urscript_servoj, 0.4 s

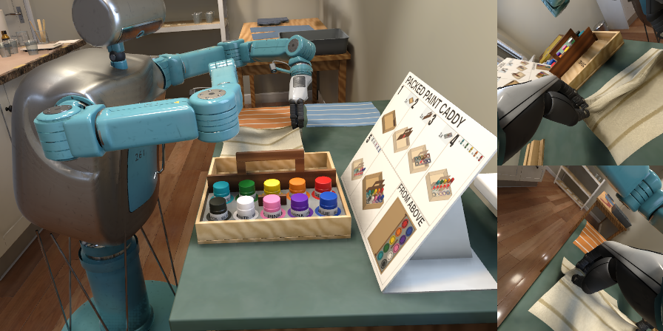R joints 109 -8 -86 97 85 -56 12, 354 208 66, 0 1 -100, -8 100 1, 0, tips 17 44 121, 22 59 125, 5 56 124. L joints 108 55 -84 92 120 -72 -52, 553 220 78, 0 -2 -100, -8 100 -2, 0, tips 18 -43 123, 23 -55 126, 4 -51 123. Torso joints 136. Base. Camera 653 -979 518, -19 89 -42, 98 17 -7
servoj([1.9092, -0.1327, -1.5063, 1.6970, 1.4811, -0.9860, 0.2160]) # right
rq_move(255) # right
set_thumb([0.017, 0.044, 0.121]) # right
set_index([0.022, 0.059, 0.125]) # right
set_middle([0.005, 0.056, 0.124]) # right
servoj([1.8915, 0.9651, -1.4647, 1.6098, 2.0908, -1.2561, -0.8992]) # left
rq_move(255) # left
set_thumb([0.018, -0.043, 0.123]) # left
set_index([0.023, -0.055, 0.126]) # left
set_middle([0.004, -0.051, 0.123]) # left
set_torso([0.136])
set_base([0.000, 0.000, 0.0000])

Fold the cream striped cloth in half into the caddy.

servoj([2.0990, -0.0843, -1.5138, 1.7012, 1.7013, -0.9412, 0.1637]) # right
set_thumb([0.018, 0.063, 0.112]) # right
set_index([0.020, 0.042, 0.118]) # right
set_middle([0.005, 0.047, 0.120]) # right
servoj([2.0023, 0.9172, -1.4710, 1.5673, 2.1272, -1.3233, -0.8342]) # left
set_thumb([0.019, -0.067, 0.112]) # left
set_index([0.019, -0.035, 0.116]) # left
set_middle([0.004, -0.047, 0.121]) # left
set_torso([0.138])
set_base([0.000, 0.000, 0.0001])
